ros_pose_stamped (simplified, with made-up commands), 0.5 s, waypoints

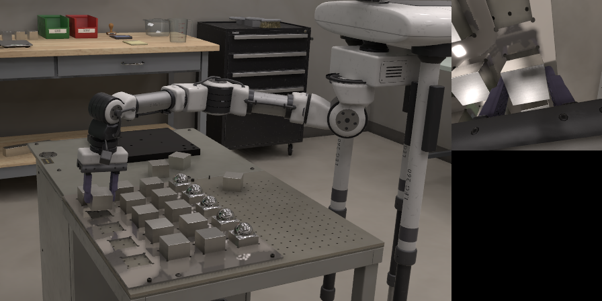R 907 -78 49, 7 -7 -100, 100 1 7, 51. Base. Camera 1306 1357 619, -44 -85 -29, -89 45 4
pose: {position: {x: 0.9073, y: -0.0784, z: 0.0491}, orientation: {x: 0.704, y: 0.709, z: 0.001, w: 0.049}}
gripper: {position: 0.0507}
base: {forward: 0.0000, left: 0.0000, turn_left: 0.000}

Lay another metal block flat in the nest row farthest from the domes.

pose: {position: {x: 0.9084, y: -0.0787, z: 0.0377}, orientation: {x: 0.704, y: 0.709, z: 0.003, w: 0.052}}
gripper: {position: 0.0415}
